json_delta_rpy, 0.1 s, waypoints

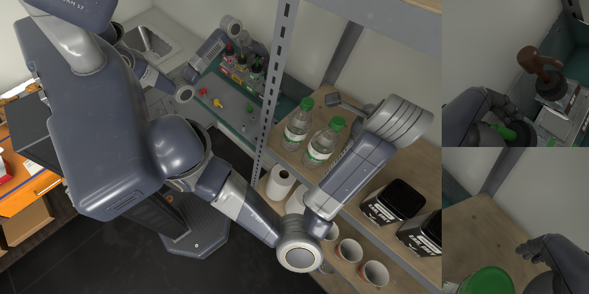R 493 -356 1230, 0 0 -100, 94 34 0, 96, tips 15 -12 123, 21 106 124, 4 106 125, -13 107 122, -28 104 102. L 607 159 1040, -1 1 -100, -93 36 1, 38, tips 16 -20 124, 24 -73 125, 6 -73 125, -10 -40 60, -21 -39 54. Base. Camera 59 -432 1744, 23 43 -87, 82 -57 -7

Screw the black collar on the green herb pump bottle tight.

{"right": {"position": {"x": 0.5, "y": -0.4, "z": 0.1}, "rotation": {"roll": -0.1, "pitch": 0.0, "yaw": -0.4}}, "left": {"position": {"x": 0.6, "y": -0.4, "z": 0.1}, "rotation": {"roll": 0.0, "pitch": 0.1, "yaw": -14.4}, "grip": 0.25, "thumb": {"thumb_x": 0.2, "thumb_y": -20.4, "thumb_z": -4.7}, "index": {"index_x": -1.6, "index_y": 11.0, "index_z": -2.5}, "middle": {"middle_x": -0.1, "middle_y": 10.2, "middle_z": -2.9}, "ring": {"ring_x": -0.1, "ring_y": -0.1, "ring_z": -1.5}, "little": {"little_x": 0.3, "little_y": -0.2, "little_z": -1.3}}}
